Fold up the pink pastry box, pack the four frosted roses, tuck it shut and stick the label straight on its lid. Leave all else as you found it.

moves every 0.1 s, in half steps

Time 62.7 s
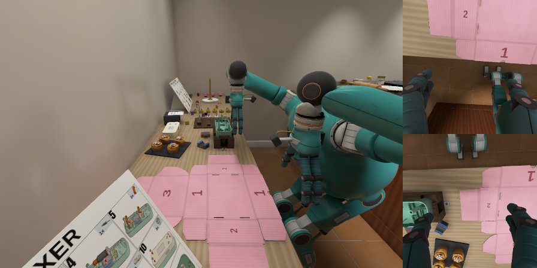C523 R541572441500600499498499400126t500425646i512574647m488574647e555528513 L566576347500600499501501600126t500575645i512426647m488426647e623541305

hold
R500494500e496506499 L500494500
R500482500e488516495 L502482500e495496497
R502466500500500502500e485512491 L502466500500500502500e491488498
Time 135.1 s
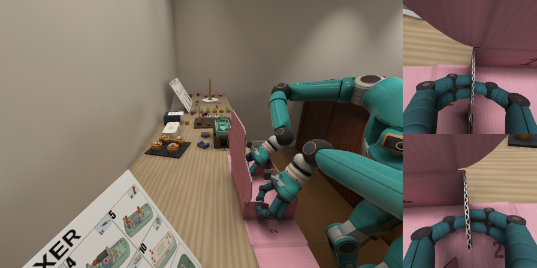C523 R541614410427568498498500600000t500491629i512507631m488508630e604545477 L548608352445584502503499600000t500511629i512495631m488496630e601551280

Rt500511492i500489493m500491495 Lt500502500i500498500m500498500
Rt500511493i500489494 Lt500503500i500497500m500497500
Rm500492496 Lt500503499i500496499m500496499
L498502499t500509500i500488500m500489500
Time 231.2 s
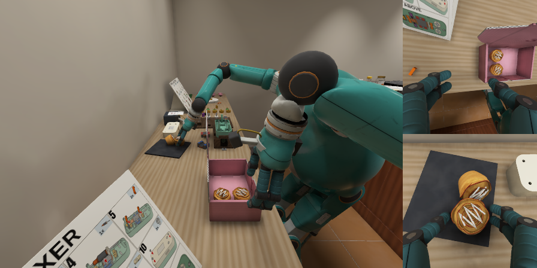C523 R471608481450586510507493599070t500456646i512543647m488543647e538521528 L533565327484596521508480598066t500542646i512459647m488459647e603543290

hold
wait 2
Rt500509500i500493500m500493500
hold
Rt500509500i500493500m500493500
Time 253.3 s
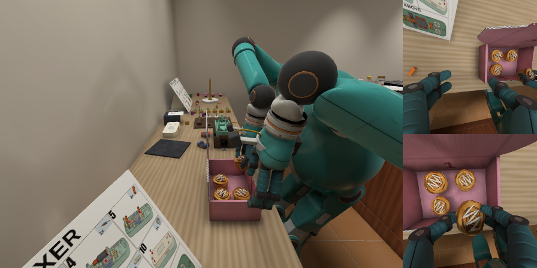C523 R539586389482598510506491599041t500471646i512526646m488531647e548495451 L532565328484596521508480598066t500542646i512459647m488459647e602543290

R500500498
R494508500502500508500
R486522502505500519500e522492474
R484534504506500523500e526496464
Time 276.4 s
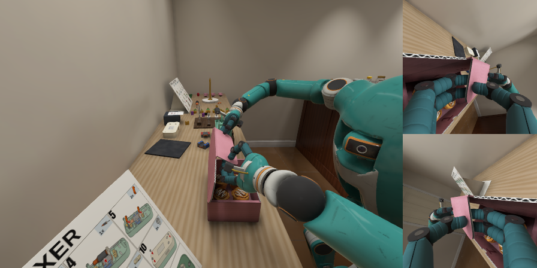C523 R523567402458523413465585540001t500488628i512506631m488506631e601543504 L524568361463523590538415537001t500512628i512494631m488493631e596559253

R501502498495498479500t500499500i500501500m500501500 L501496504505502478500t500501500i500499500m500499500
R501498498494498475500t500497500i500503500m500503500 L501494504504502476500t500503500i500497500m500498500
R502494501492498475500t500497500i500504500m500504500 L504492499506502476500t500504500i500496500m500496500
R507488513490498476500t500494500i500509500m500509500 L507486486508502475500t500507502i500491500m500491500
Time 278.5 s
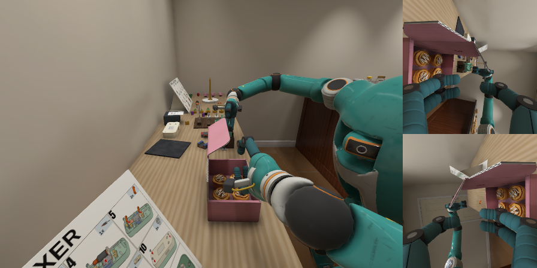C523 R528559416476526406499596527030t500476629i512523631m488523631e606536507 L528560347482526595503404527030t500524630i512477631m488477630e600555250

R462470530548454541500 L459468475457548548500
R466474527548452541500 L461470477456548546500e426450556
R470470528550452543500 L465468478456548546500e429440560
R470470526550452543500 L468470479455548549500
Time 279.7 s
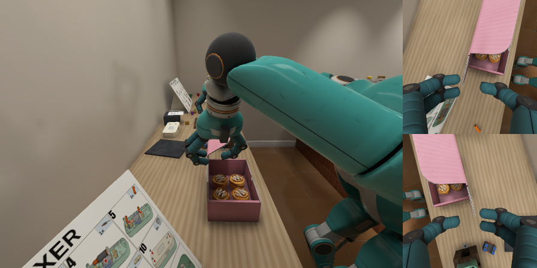C523 R513557422487595471403493521030t500476629i512523631m488523631e581517482 L512558343489594531599508510030t500524630i512477631m488477630e570531279

R499524482527474526500 L501524518476526527500
L500508506492508508500
hold
R500500502500500498500
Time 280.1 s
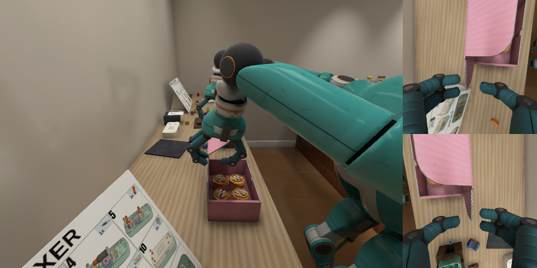C523 R513560420478596481402479508030t500476629i512523631m488523631e580516481 L511561345481596522598521496030t500524630i512477631m488477630e570531280

hold
hold
R499524494500502500500t500502500i500496500m500495499 L496524501t500496500i500504500m500504500
R495546489500504498500t500503500i500495500m500494499 L490546502500496498500t500495500i500505500m500505500
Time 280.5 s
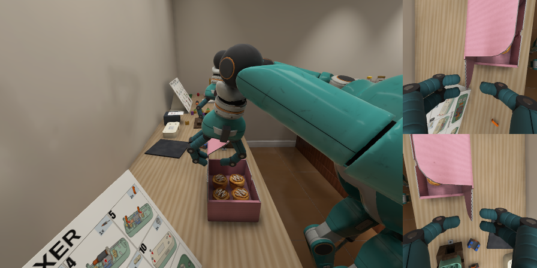C523 R513561420479596481402480509029t500476629i512523631m488522631e580517481 L511562345481596522598520497029t500524630i512478631m488478630e570532280

R493554487499504496500t500503500i500495500 L488554503i500505500
R491548490500504498500t500504500i500495500m500495500 L489548505t500497500i500505500m500505500
R494544491i500495500m500495500 L491542506500498500500t500497500i500505500m500505500
R494536493500502500500t500503500i500495500m500495500 L494536508i500505500m500505500
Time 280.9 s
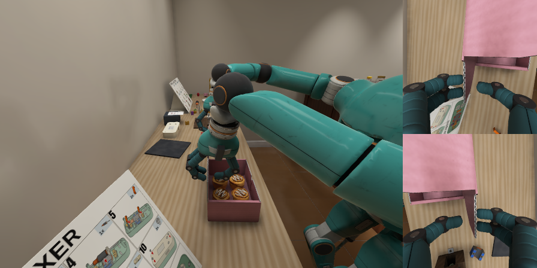C523 R511572418480596482402482511019t500480630i512516631m488516631e578522479 L509573346481596521598519499018t500519630i512484631m488484630e569537280

R497520495t500504500i500495500m500495500 L497522503t500497500i500505500m500505500
Rt500504500i500495500m500495500 Lt500496500i500505500m500505501
R500500500t500504500i500495500m500495500 Lt500496500i500505500m500505501
Rt500504500i500495500m500495500 Lt500496500i500505500m500505500
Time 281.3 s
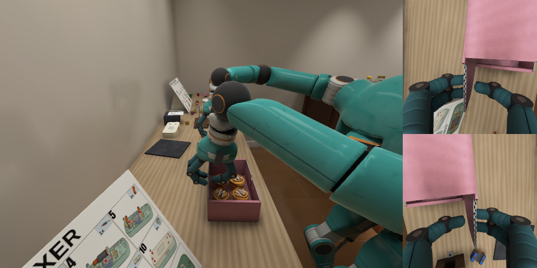C523 R511575417480596482402482512009t500484630i512511631m488510631e577523479 L509576346481596521598519499008t500515630i512489631m488489631e569538281

Rt500505500i500495500m500495500 L500500502t500496500i500505500m500506500
Rt500505500i500495500m500495500 Lt500495499i500505499m500505499
Rt500505500 Lt500495499
Rt500500499i500500499m500499499 Lt500499499i500501499
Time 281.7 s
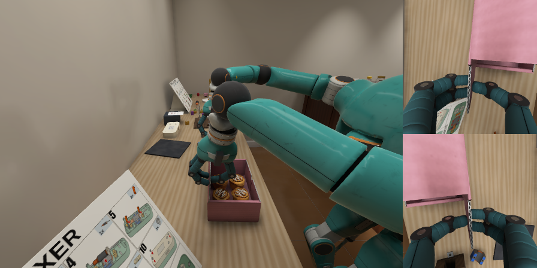C523 R511575417480596482402482512001t500489630i512506631m488506631e577523479 L509576346481596521598519499000t500511630i512494631m488494631e569538281

Rt500503497i500497498m500497498 Lt500496497i500503498m500504498
R500500500t500506495i500495496m500494496 Lt500493494i500506496m500507495
Rt500509494i500493496m500493495 Lt500492494i500507496m500507495
Rt500508495 Lt500491495m500508496
Rt500509495m500493496 Lt500492495
R500498500
R504498499499512494500 L504500499502488493500i500507497
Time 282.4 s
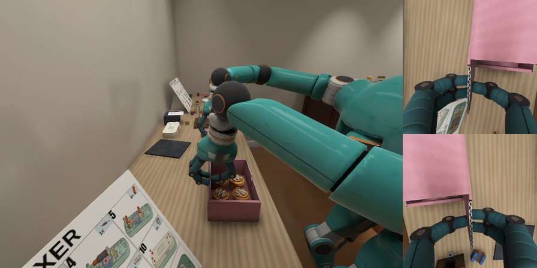C523 R511575417480596482402482512000t500490629i512505630m488506630e577523479 L509576346482596521598519500000t500510629i512495630m488495631e569538281

R512498499494530485500t500508495 L513500501504468483500
R517500496490544478500 L517500504506454476500
R519500493488550476500 L520502505510450473500
R518500489486552477500 L518502508514450474500
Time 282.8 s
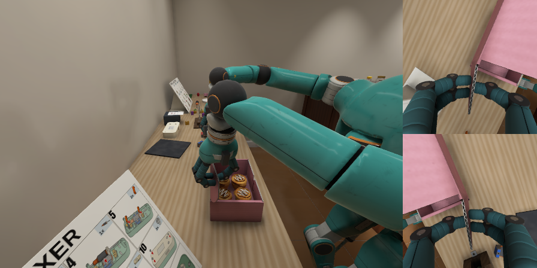C523 R515575417489597480410499544000t500490629i512505630m488506630e577523478 L513576347492597522594500533000t500510629i512496630m488495631e568538282

R517500487482552478500e503498505 L519500510516450475500
R517500485478550479500 L518500512519450477500
R516500483475550482500 L516502513521450478500
R514502482471550485500 L516502514526450479500
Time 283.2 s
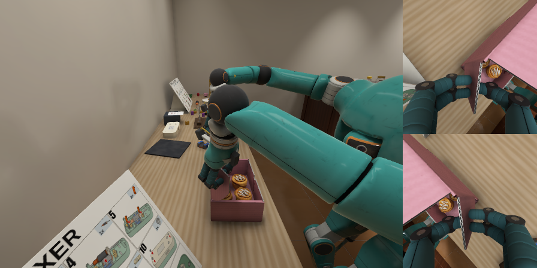C523 R518575414493594467434521572000t500489630i512506630m488506630e579524481 L516576349497594534574479564000t500511630i512495631m488495630e570540280

R512502482469548485500 L515502517528452480500
R512502481468548488500 L513504517529452484500
R509502479467548492500 L509504518532452488500
R507502478466548494500 L509504518534452489500
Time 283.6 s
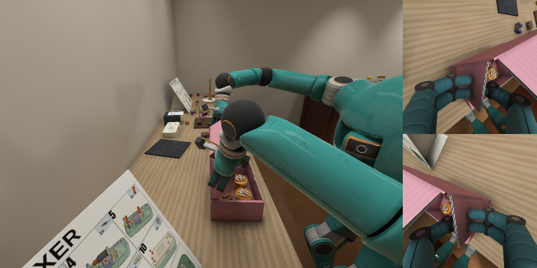C523 R520575410485585450465543584002t500487631i512506630m488506629e584526488 L519576352491585552544457579002t500513631i512494630m488495630e575545272

R507502478464548497500e534504537 L507504519535452493500t500488492m500506497
R507504478466544503500t500511491m500494498 L507504519533458500500
R510506481470536512500 L508506516531464507500
R517512485478524520500 L515512511523474517500
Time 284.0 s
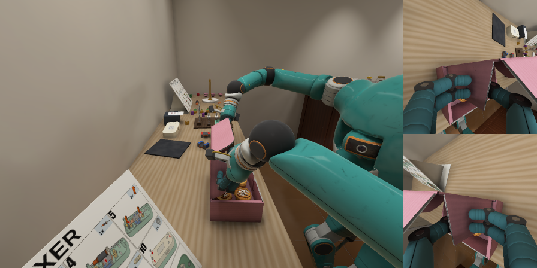C523 R521576407465572440488560579004t500485632i512506629m488506629e591527496 L520577356472572564522440577004t500515633i512494630m488494629e582551264

R526516489489510532500 L524518504514488530500
R531522492497502538500t500514490i500493498m500495500 L527524501507496537500t500486489i500506498m500506499
R533526492500498539500e530532527 L527530499506500540500
R531528492500496539500e527564524 L525532500504502540500
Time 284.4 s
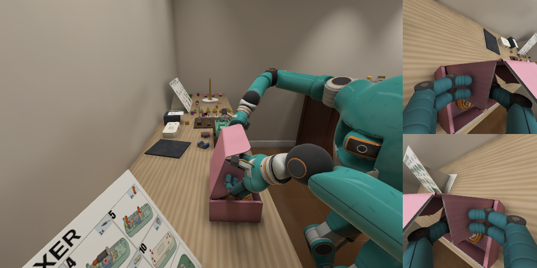C523 R527580406445559441474555579004t500485632i512506629m488506629e598529502 L526580356453558566535443575004t500515633i512495629m488494629e592554255

R529530493498498540500e531588525 L524536498502502541500t500485489i500505499m500505500
R525530494498498542500t500515489i500494499m500495500e534602520 L523538500502502541500
R523532492500498541500e536614513 L523542500504502540500
R520530491500498539500e545628505 L519540501504500538500
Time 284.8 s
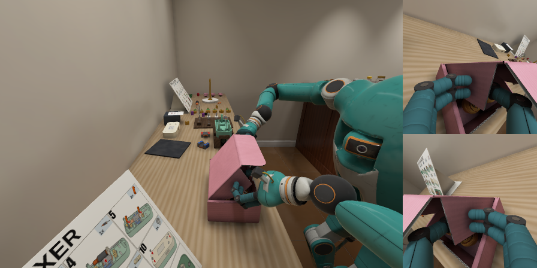C523 R532586406431542441459545580004t500485633i512506629m488506630e605550506 L531586355438540568551455573004t500515633i512495629m488494630e603565251

R516524492499496537500e562650492 L515536500503500534500
R513522495498496533500e578668474 L511534501504502530500t500485488i500504500m500505500e557586514
R511524495499498535500e597678450 L511538503502504532500e567600526
R512528497500500539500t500515487i500495500m500495500e612670428 L513544503501502537500e580606537
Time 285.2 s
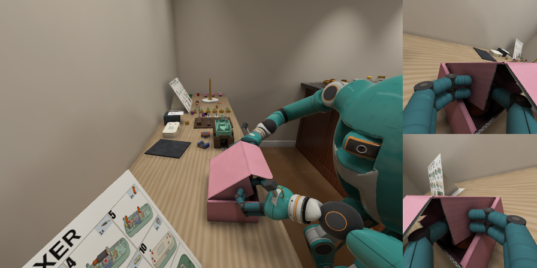C523 R534592405423524440449533579004t500485633i512506629m488507630e621583501 L533592355431523569561467572004t500515632i512494629m488494630e615583254

R508522500500500531500e589616436 L511538501501500529500e564578533
R504510501500500516500e543550468 L507524502502500514500
Re511512493 L502520501t500484487m500505500
Lt500486491i500507497m500508497
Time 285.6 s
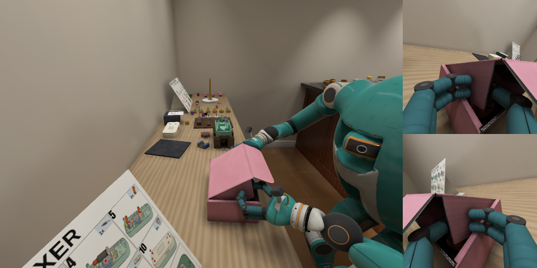C523 R535594405421516441446527580004t500485633i512506630m488506629e632598493 L534593355428514568563473572004t500515633i512494630m488494630e623593258

Rt500515488m500497501 Lt500487491
R500500498499498496500t500508494i500498500m500498500 L502516501499502496500t500493496i500503499m500504499
R498494499498498492500t500499500i500499500m500499500e490494502 L500510502499502490500t500500499i500500501m500500501
R496490499497498488500t500498500i500502500m500502500e488494501 L500506502500502485500t500502499i500498500m500498500e491494498
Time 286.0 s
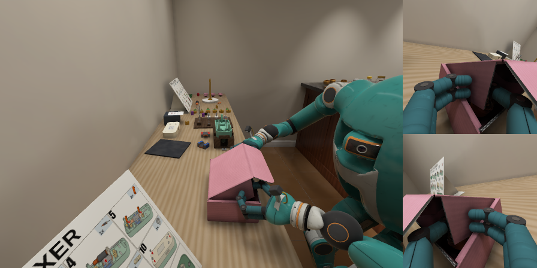C523 R535593406421519441447529580005t500484634i512506629m488506629e631598493 L534593355429518568562470572005t500516633i512495630m488494630e621591257

R496486499497498488500t500497499i500504500m500503500e484492502 L499502502499500488500t500503499i500496500m500497500
R496486499499498488500t500497499i500505501m500505500e482490503 L499496502499500488500t500503499i500495500m500495500
R496490499499500488500t500493498i500510501m500511501e482492501 L498492500499500488500t500507499i500490501m500488501e487490497
R506486500500498492500t500488498i500517501m500518501e492496502 L508486498500502492500t500512498i500482501m500479501e497494497
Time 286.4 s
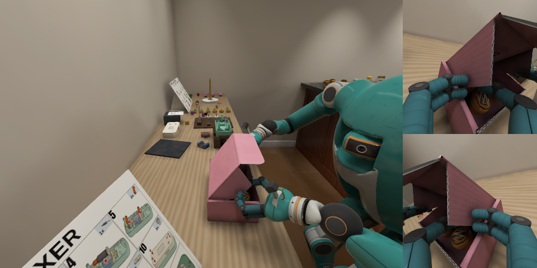C523 R534591405424525440450535579018t500478632i512513630m488514629e628596493 L533592355431525568560465573018t500522632i512487630m488486630e619590257

R521482503501496496500i500517500m500521500e508494508 L522482496501506496500t500516501i500475504m500474504e508490490
R535478508500492500500i500512500m500521500e519480524 L532478488500508500500t500515506i500475508m500479508e516472473
R543478514500490500500m500508500 L538474480500510500500i500485507
R549476523500486500500t500499500m500499501 L546474470500514500500t500504503
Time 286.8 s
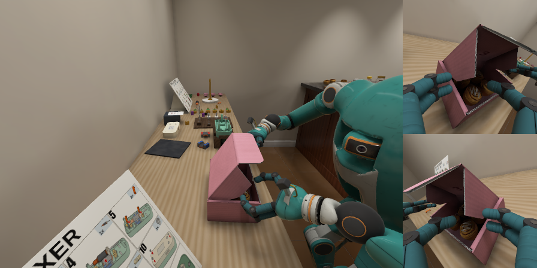C523 R542586408428526436445535576044t500470631i512528630m488533630e631592498 L541587352436526573564465568059t500538637i512462638m488462638e621584252

R555474531500482500500t500501499 L553472464500516502500m500499502
R546482525500486500500 L540480471500514502500i500501501
R521492511m500498500 L517490487
hold
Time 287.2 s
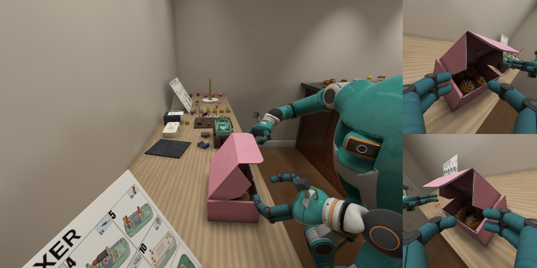C523 R550582412433526431439535572041t500471630i512528630m488529631e637579509 L548583347442525577569465563059t500538637i512462639m488462639e626567242

R498500499 Lt500501501
L500500500
hold
R499500502501500498500 L500498500498502499500
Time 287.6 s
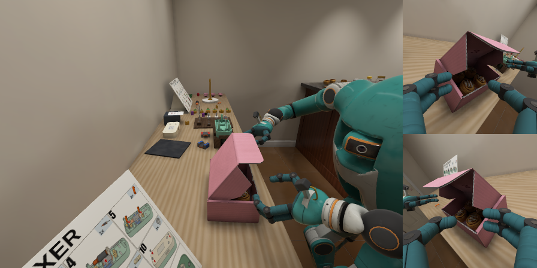C523 R550582412433526430439535571041t500471630i512528630m488528631e637579509 L548583347442525577569465563060t500539638i512462639m488462639e626567242

R495496514504506493500 L500486494489506499500
R492490527509512487500 L499474490481512499500e473396482
R493486531511514487500 L501470487479516499500e470370489
R493486531513516486500 L500468485479516499500e479372497
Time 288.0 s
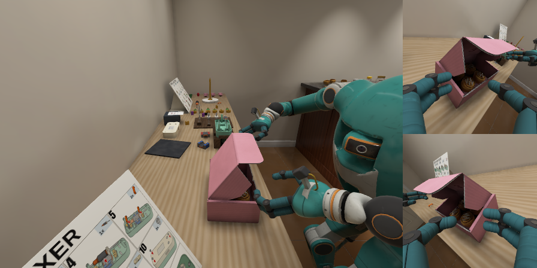C523 R548580417430536438449535579041t500471630i512528630m488528631e635575510 L548579345450536578575472561060t500539638i512462639m488462639e621548239

R491488531513516484500 L498466484479514497500e486394503
R489486532512516482500e485482506 L498464484477514498500e495430505
R488488534514516482500e472456511 L502464485475518498500e499466504
R488484534514516482500e467440515 L503462487475520498500e497482503
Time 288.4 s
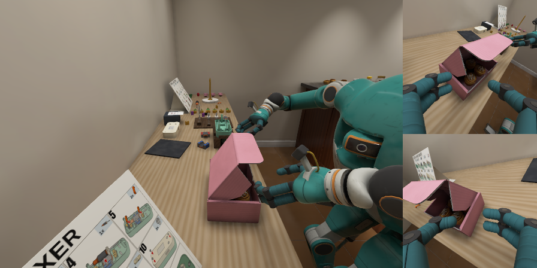C523 R546577425429551451463532587041t500471630i512528630m488528631e631568512 L548572341459551576581482556060t500539638i512462639m488462639e620531240

R485488537515518478500e462442512 L503460487472522495500e483490506
R472480542513520472500 L497442488462528495500e456502513
R459484543512516466500 L495440495455532495500e424520526
R448488532505508464500 L491444506453532495500
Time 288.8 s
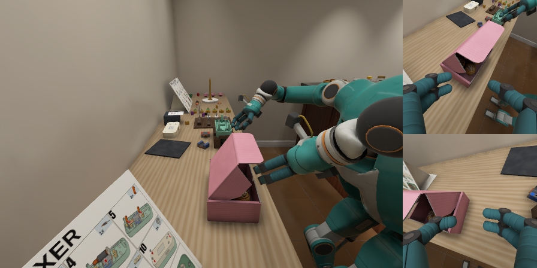C523 R539574434437569465481530593041t500471630i512528630m488528631e621555512 L547561339476572565591494541060t500539638i512462639m488462639e611532243

R443498519496502462500 L488452518453532493500
R429502506488496460500 L481450532451532496500
R417512492480488455500 L476456545451534496500
R413520475475484457500 L477462555453532495500
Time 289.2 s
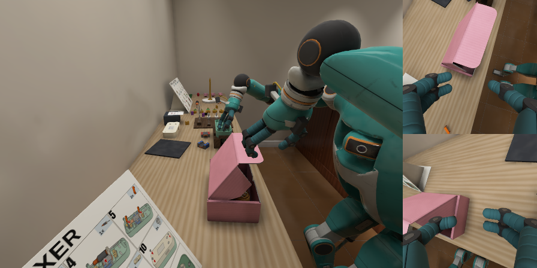C523 R524576433464581454488545588041t500471630i512528630m488528631e603556504 L543551346492592539598501518060t500539638i512462639m488462639e584531261

R418526461474486461500 L479472561458530496500
R426536447477488465500 L481484565463526499500e439444609
R436542434479488468500 L484496566469520500500e461436597
R444550419483490473500 L486506567475516498500e475440587
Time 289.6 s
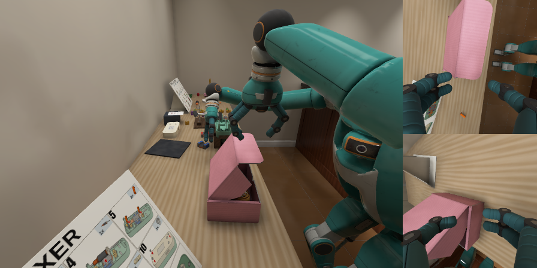C523 R510583420491577437493562578041t500471630i512528630m488528631e584560485 L539548360498599514600502500060t500539638i512462639m488462639e569520285

R448554410486492477500 L487516569481514499500e478460584
R456560408488494478500 L488524567484512500500e483468581
R464554414489496482500 L491522562485510500500e488478575
R477548427493498487500 L495522555492506500500e491492560
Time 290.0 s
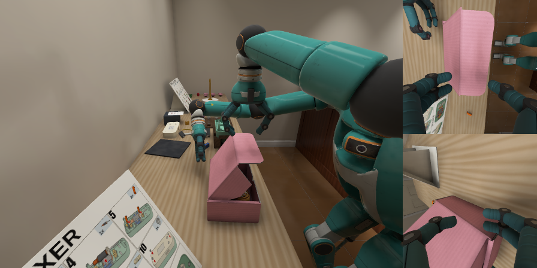C523 R502595400507571430499570572041t500471630i512528630m488528631e571561461 L537553373500600502600500491060t500539638i512462639m488462639e565512303

R490546438496498493500 L499528546496504501500
R502544450497500497500 L499528537498502500500
R508534459 L501522529
R509522477 L503514518
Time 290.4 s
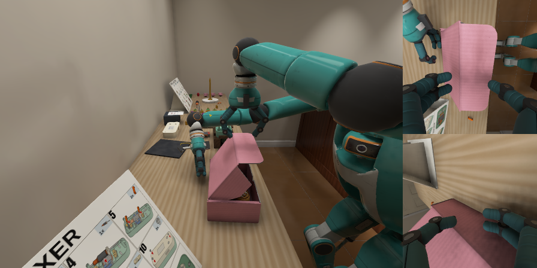C523 R503603390509570429500571570041t500471630i512528630m488528631e570563451 L537558380500600500599500490060t500539638i512462639m488462639e563514311

R502506493 L501506506
hold
hold
hold
hold
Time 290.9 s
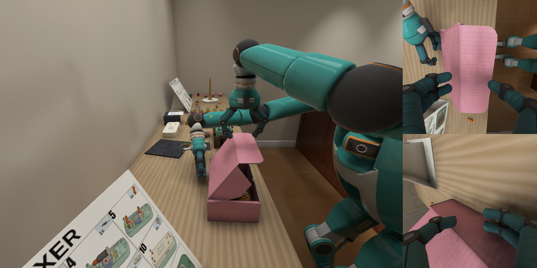C523 R503604389509570429501571570041t500471630i512528630m488528631e570564451 L537559381500600500599500490060t500539638i512462639m488462639e563514312

R500500500 L500498500
hold
hold
hold
R505500497 L495518497
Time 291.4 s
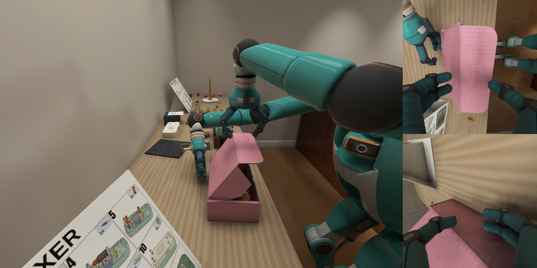C523 R503604389509570429501571570041t500471630i512528630m488528631e570564451 L537559381500600500599500490060t500539638i512462639m488462639e563514312

R509498494 L493536496
R509500494 L497546495
R507498496 L503544495
L510544498
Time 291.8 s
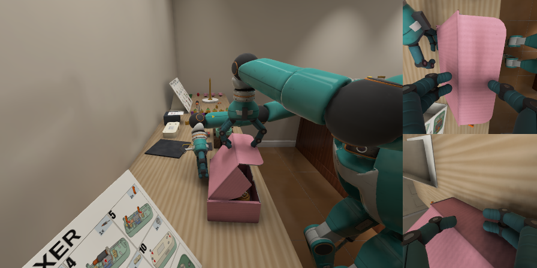C523 R505603388509570429501571570041t500471630i512528630m488528631e571566453 L536568380500600500599500489060t500539638i512462639m488462639e562519310

L514544497
L506542499499500502500
L494540500499500504500
L484536502501500504500
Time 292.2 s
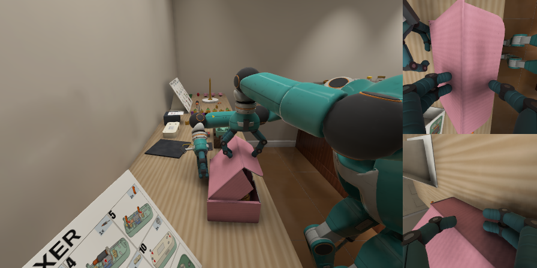C523 R505603388509570429501571570041t500471630i512528630m488528631e571566453 L537577380498600500599502489062t500541638i512462639m488462639e562523309

L480534503501500504500
L478530504t500498499
L478526504t500497499
L490528501501500510500
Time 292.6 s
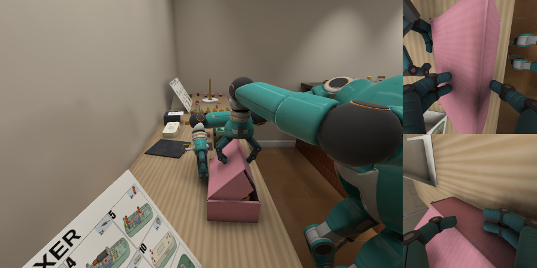C523 R505603388509570429501571570041t500471630i512528630m488528631e571566453 L533583380496600500599504489062t500541637i512462639m488462639e561526310

L506530499502498522500
L514532497504498530500t500496500
L516532496502500532500
L516528496502500532500t500496500
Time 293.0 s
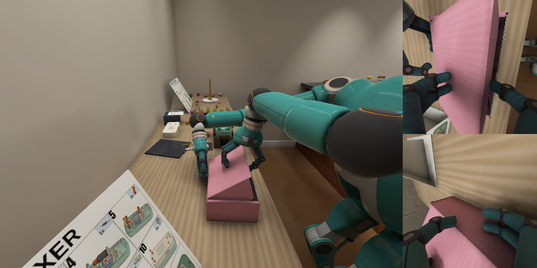C523 R505603388509570429500571570040t500471630i512528630m488528631e571566453 L536589380475597502596525489062t500540637i512461639m488461639e562528305

L514522497503500528500t500496500i500500499
Rm500499500 L514514497502500508500i500501499m500501499
L512506497499500488500
L512500499497500474500
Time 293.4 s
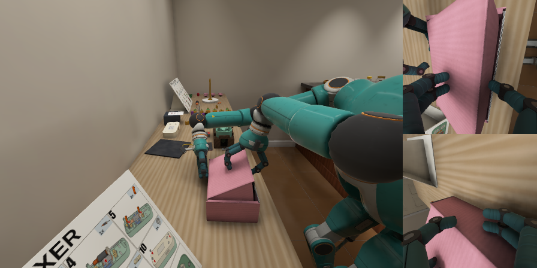C523 R505603388509570429501571570040t500471630i512528630m488528631e571566453 L538591380473596503596528490064t500539638i512458638m488458639e562528303

L512498499497500464500i500505500m500505500
L512502497496500462500i500506500m500506500
L512508499495500466500i500506500m500506500
L514516498496500476500m500506500
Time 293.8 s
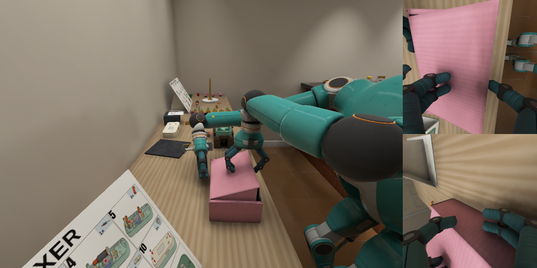C523 R505604388509570429501571570040t500471630i512528630m488528631e571566453 L541591379496600500599504490060t500538638i512461638m488460638e561530306

L514522498499500488500i500505500
L514526498t500499500m500506500
L512524499t500501500
L510522499t500502500
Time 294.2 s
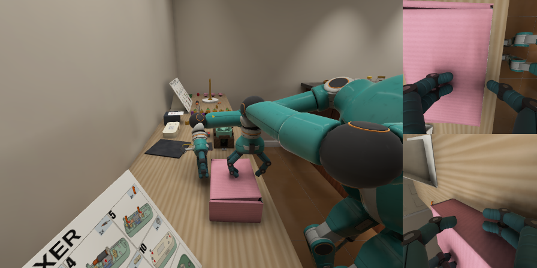C523 R505604388509570429501571570040t500471630i512528630m488528631e571566453 L543596379499600500599501490056t500537637i512465638m488464638e561533306

L508520500
Li500499500m500502500
Lt500501500m500501500
L502502500500500498500i500498500
Lm500499500
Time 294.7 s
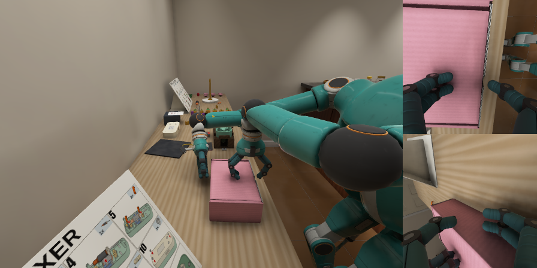C523 R505603388509570429501571570040t500471630i512528630m488528631e571566453 L544597379499600500599501489058t500539637i512464638m488464638e561534306

R498496500 L502500500i500498500
R494478508 L500488500e500486500
R489458515 L500474500i500498501m500499501
R488446519 L500464500
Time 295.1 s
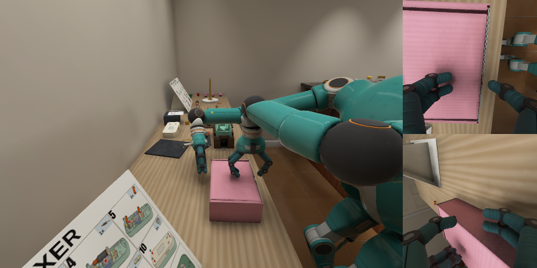C523 R503597390509570429500571570040t500471630i512528630m488528631e570563453 L544594379500600500599500490059t500539637i512462639m488463639e561532306

R489444521 L502464500m500499500
R489446521 L500464500m500499500
R488452518 L500466500
R492470510 L500480500
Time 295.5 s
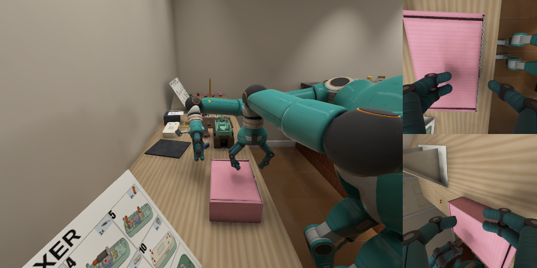C523 R501586394509570429501571570040t500471630i512528630m488528631e568556454 L544587379500600500599500490060t500539637i512461639m488462639e561528306

hold
hold
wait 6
Rt500498502i500502502m500502502
Rt500490509i500511510m500512510
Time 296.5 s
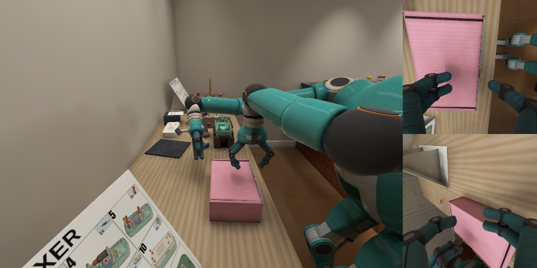C523 R501586394509570429501571570042t500470631i512529632m488529632e568555454 L544586379500600500599500490060t500539637i512461639m488462639e561528306

Rt500472516i500528516m500528516
Rt500465514i500535514m500535514
Rt500468507i500530507m500530507
Rt500480500m500516501
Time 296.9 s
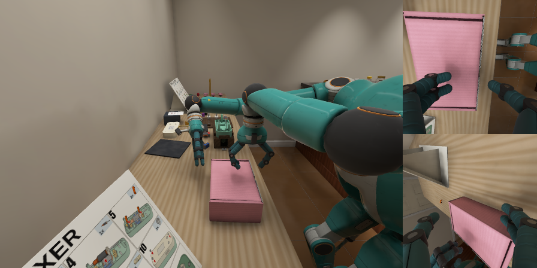C523 R501586394509570429501571570118t500432647i512567648m488567648e568555454 L544586379500600500599500490060t500539637i512461639m488462639e561528306

Rt500489499i500510499m500510499
hold
hold
R502474516505520497500t500509500i500491500m500491500 L503482454506474499500
